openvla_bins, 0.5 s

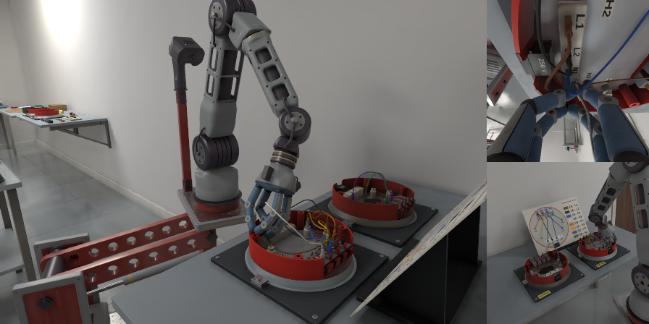R 41 150 730, -33 93 -14, 71 15 -68, 0, tips 19 6 136, 18 13 149, -18 7 148, -18 -8 147. Base. Camera 414, -2 -96 -27

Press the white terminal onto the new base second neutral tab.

128 128 128 128 128 128 0 128 127 131 128 128 128 128 126 126 128 128 128 128 128 128
